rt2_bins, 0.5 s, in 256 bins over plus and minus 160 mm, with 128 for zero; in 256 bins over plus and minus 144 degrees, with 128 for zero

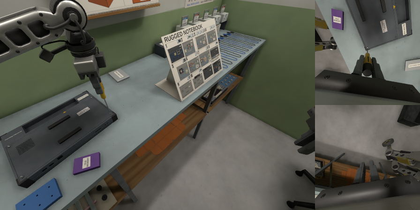R 270 -399 977, 0 0 -100, -95 31 -1, 13. L 472 185 1029, 0 0 -100, 97 25 0, 22. Base. Camera 120 -2 1308, 69 -2 -72, -3 -100 0

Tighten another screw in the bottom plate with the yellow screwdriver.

0 128 128 128 128 128 128 224 129 128 120 128 128 128 255 128 128 128
